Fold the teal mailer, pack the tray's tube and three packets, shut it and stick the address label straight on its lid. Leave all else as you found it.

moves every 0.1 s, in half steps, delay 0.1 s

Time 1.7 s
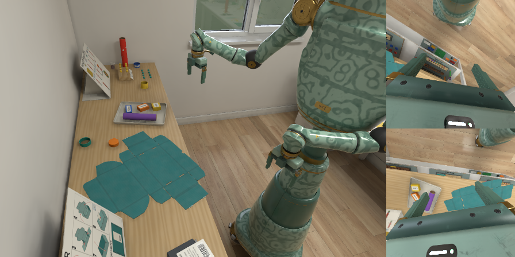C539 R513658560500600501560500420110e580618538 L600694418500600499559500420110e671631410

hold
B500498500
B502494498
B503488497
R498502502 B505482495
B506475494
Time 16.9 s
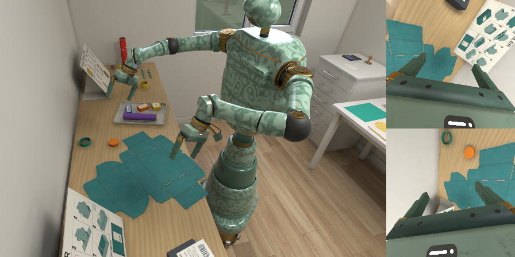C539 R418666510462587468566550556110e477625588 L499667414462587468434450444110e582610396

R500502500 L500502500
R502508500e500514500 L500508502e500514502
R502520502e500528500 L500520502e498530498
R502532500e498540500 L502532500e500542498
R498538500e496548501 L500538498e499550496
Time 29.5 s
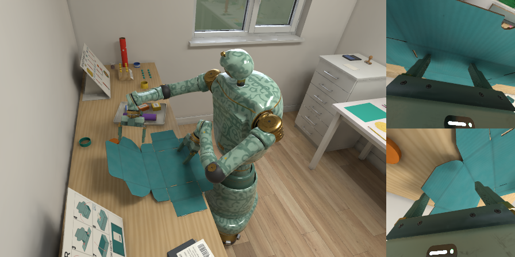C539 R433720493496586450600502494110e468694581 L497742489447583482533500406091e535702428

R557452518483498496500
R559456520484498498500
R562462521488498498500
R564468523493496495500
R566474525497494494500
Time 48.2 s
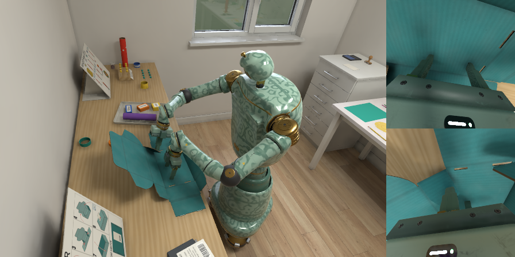C539 R465734496483593467591528530000e500698580 L483743462480598493532500405079e549698421

R494494582471490468522
R511484563493496477500
R530468538515500492540
R530460512532502499529
R520460499540502500535
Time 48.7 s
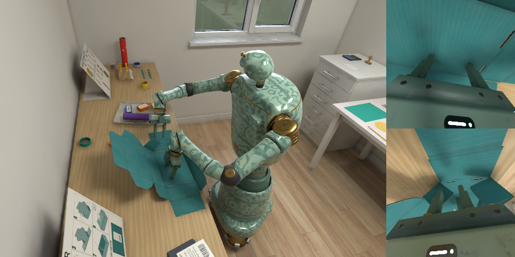C539 R467729513503588453594514532046e504696598 L483743462480598493532500405079e550698421

R513460490543504502500
R508460489543504502530
R508460489543504502500
R507460491543502502500
R505474493529502502500
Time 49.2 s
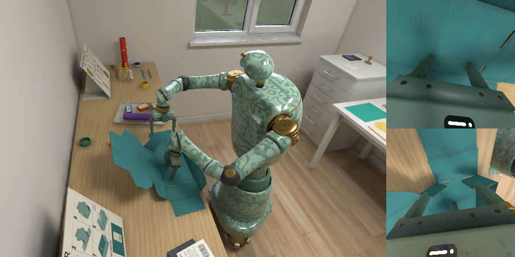C539 R471719512501599487595503532110e495679585 L483743462480598493532500405079e549698421

hold
R498500500
R498500500
R497502496
R493518483502500498500
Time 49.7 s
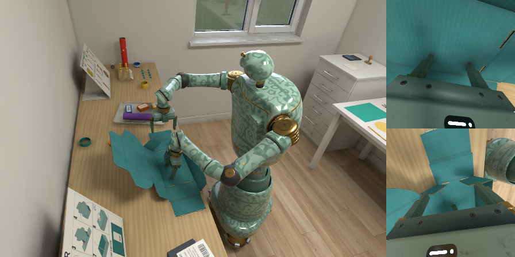C539 R472715511500600500595500531110e493672579 L483743462480598493532500405079e549698421

R487534469501500496500
R488538471504500489500
R492532485506498485500
R495518495504500487500
hold
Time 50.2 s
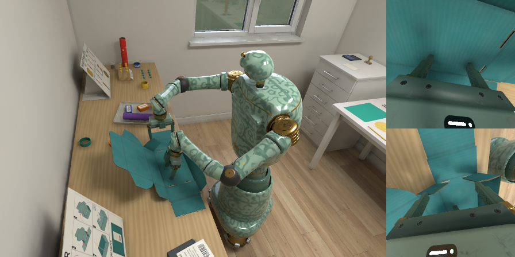C539 R470722506507600503594492532110e493676571 L483743462480598493532500405079e549698421

R500506500500500498500
hold
R502506502
R510506503
R521506507
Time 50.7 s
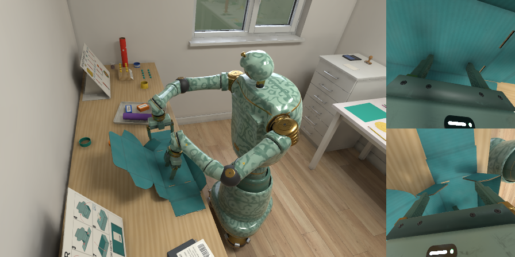C539 R470722506509600503594491532110e493676570 L483743462480598493532500405079e549698421

R527508508e500508514
R527510508e502512516
R523516507499500504500
R517522506496500513488
R511522504496500511500
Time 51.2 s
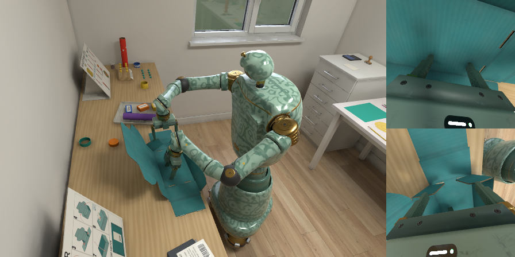C539 R476723508506600502595493531110e493677574 L483743462480598493532500405079e549698421

R504516501499500504489
R502518502
R500518500500500500489
R500520500
R498518500500500500490
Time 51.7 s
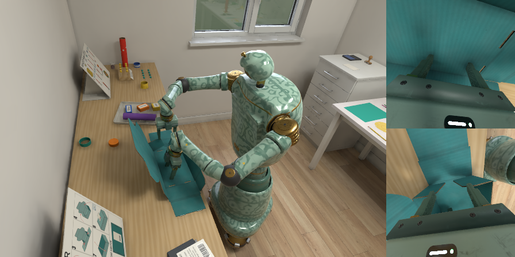C539 R477725508501600501595498532074e494679577 L483743462480598493532500405079e549698421

R498520500
R498520500500500500489
R498522500
R498520500500500500491
R498522500
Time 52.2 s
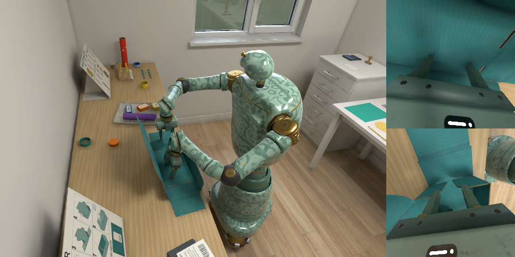C539 R476726508501600500595498531051e494680577 L483743462479598493532500405079e549698421

R498520500500500502492
R498522500
R498520500
R500520500500498500500
R500520500
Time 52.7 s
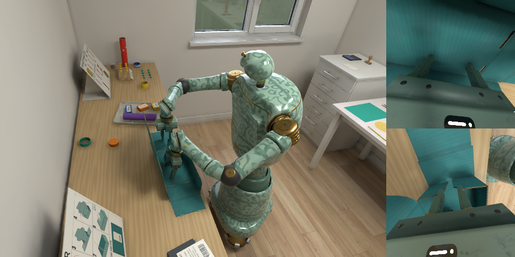C539 R476728508500600500595500531031e494681577 L483743462479598493532500405079e549698421

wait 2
R500520500500500498496
R502520502500500498489
hold
R502522502
hold
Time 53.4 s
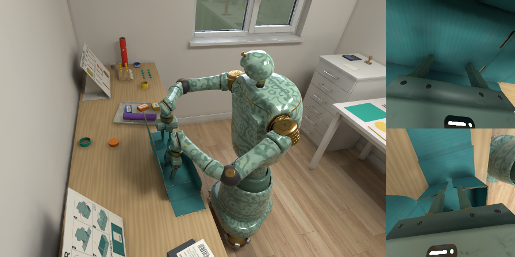C539 R476728508500600500595500532031e494682577 L483743462479598493532500405079e549698421

R502514502500500500500
hold
hold
hold
hold
L516468500499512496493
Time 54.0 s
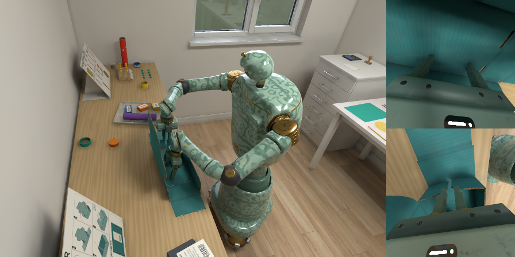C539 R476729508499600500595501532018e494682577 L483743462479598493532500405079e549698421

L528422498499526492475
R502512502 L533404493497544490500
L537420489494558487484
L538436484494564485500
L542442482494566487487
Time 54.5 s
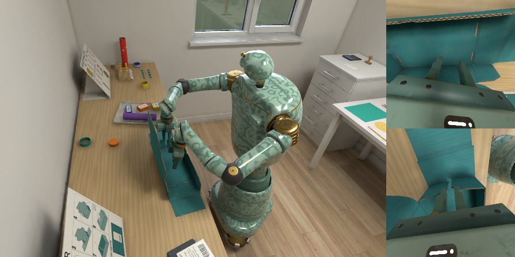C539 R476729508500600500595501532018e494682577 L490726461485599496498496400038e549689415

L552454480496568486500e516478469
L560466479494568489491e523488466
L573482473495568493500e538500458
L582494470495568495493e549508450
L590504467495568495500e558516451
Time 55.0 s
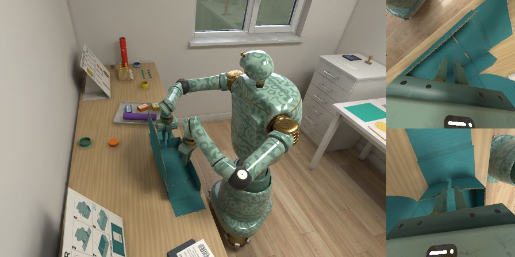C539 R476729508500600500595500532019e494682577 L506717455491600498441493419009e555684406

L590508467493568497491
L592506468495568497500
L586506469495564497500e566502456
L556506480497542496500e544494471
L523502493e516494487
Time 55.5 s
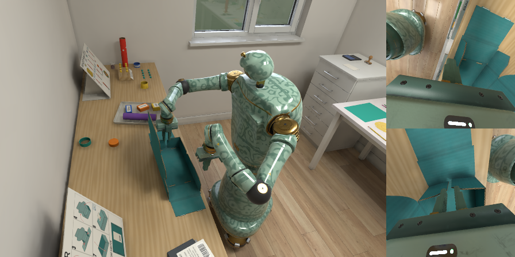C539 R476729508499600500595501532019e494682577 L528718447491600498407491465000e571687393

hold
hold
L502546500
L500588500
L490596485502500502500e543588520
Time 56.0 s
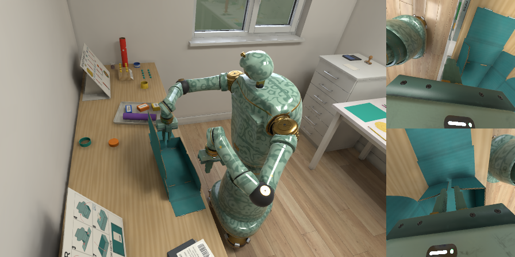C539 R476729508499600500595501532018e494682577 L530725447492600498406492468000e574689392

L475572467507500505500e549576517
L457542458513502504500e539556515
L442520460521502503500
L428506478526502500500
L423502497528500498500
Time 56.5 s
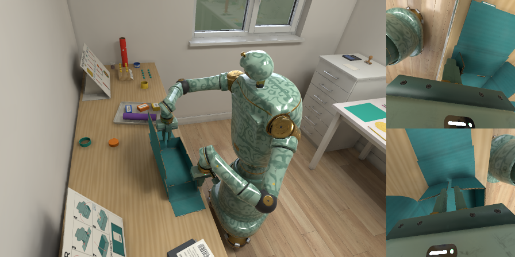C539 R476729508499600500595501532018e494682577 L520738438491599510406494468000e583706396

L427498523526500498500
L436498544522500497500
L452498562516500486500
L468498573510500470500e422480546
L491498578500500470500e429476543
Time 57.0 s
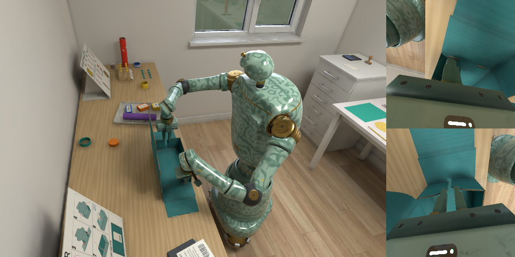C539 R476729508500600500595501532019e494682577 L504738447500596529406510468000e570707405

L513498575493502477500
L529498558488502486500
L530498538489502494500
L500500488503500504500
L469502438514498514500
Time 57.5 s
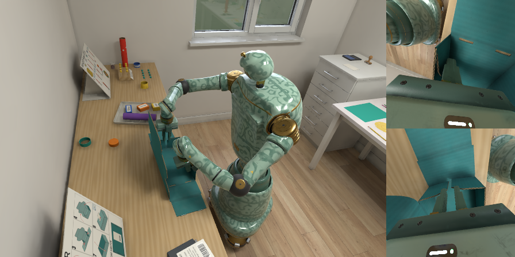C539 R476729508500600500595500532019e494682577 L508737462515596523408522468000e558702412

L478502406510498527500e562534467
L503502398502498538500e587542457
L503498396509498537500e588538463
L485496399522498529500e564528479
L464496404534500523500
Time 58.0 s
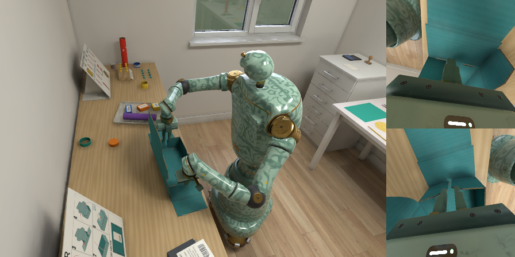C539 R476729508499600500595501532019e494682577 L504737438489594533405501468000e574709404

L448496411539500521500
L430496421535500517500
L417498431526500512500
L410502451513500508500
L410506465
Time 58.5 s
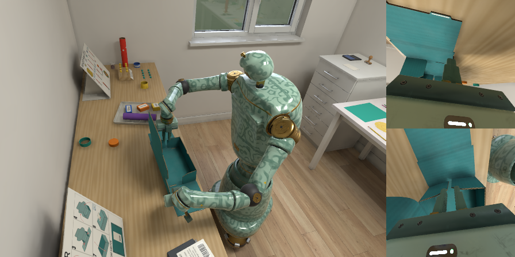C539 R476729508500600500595501532018e494682577 L488736417477578558405496468000e571708406

L430506502
L456504545
L489504562498500498500
L516502556499500496500
L544502538499500494500
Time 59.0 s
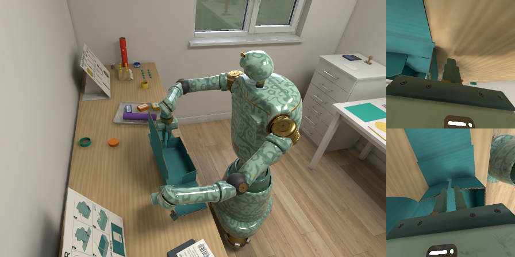C539 R476729508500600500595500532018e494682577 L477738423477578558405496468000e557702413

L564498523
L569496528491498505500e578554479
L559496546479498519500e582560492
L541498561466498527500e570556506
L524498565458496528500e547548517
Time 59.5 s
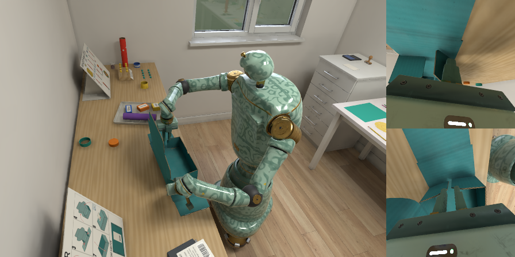C539 R476729508500600500595500532018e494682577 L491737432470582548407485467000e574715410

L502498568455492523500e513534531
L483500575451490513500e474518542
L461498568454488505500e437498552
L446500558461486496500
L439500537471488492500
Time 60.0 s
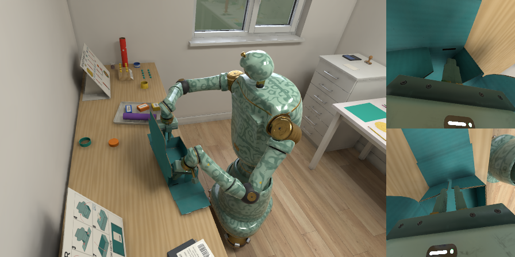C539 R476729508500600500595501532019e494682577 L488737449456589510413460470000e574722418

L442500519481492493500
L488498498500500500500
L547496479517508508500
L574498455535514507500
L563500434549518501500
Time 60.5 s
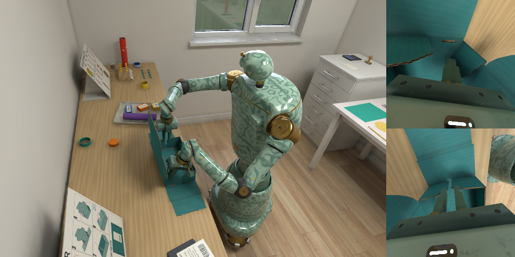C539 R476729508499600500595501532018e494682577 L487737450456590507413460470000e567720422

L543490423550516495500e566494440
L533474420545512487510e535476446
L529466433532492483500
L530466445515468480517
L530476457502452475500
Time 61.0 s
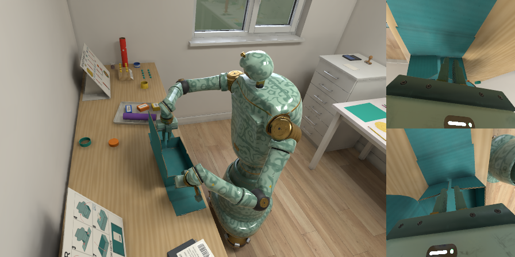C539 R476729508500600500595500532018e494682577 L497732432464584540410480462019e581717407

L525490466498446472510
L518500471498444472500
L518504473498444472510
L518502473500442472500e495472482
L518502473500442472511
